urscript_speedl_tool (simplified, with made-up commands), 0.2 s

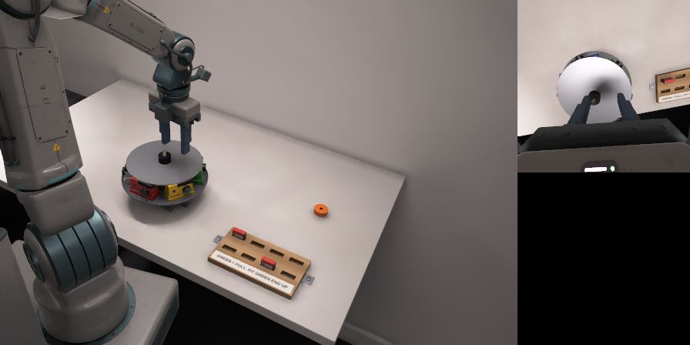R -142 595 867, 0 100 0, 81 0 -58, 50. Camera 759, 5 61 79, 100 -8 0

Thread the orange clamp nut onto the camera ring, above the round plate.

speedl(in_tool([0.119, 0.203, -0.011, 0.00, 0.01, -0.57]), a=5)
rq_move(140)
